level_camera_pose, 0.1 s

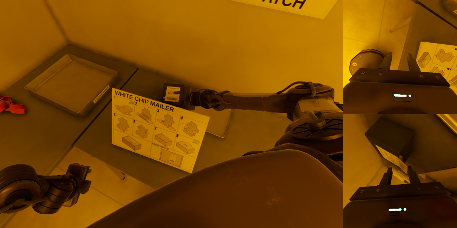R 25 695 562, -65 57 50, -9 60 -80, 42. L -307 625 138, -14 92 37, 25 -33 91, 42. Base. Camera 797, 0 83 55, 100 0 0
R506674390435557550491560420042 L423656284486592537525467591042 B500500500

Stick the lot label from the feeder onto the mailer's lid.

R506674391435557551491560421002
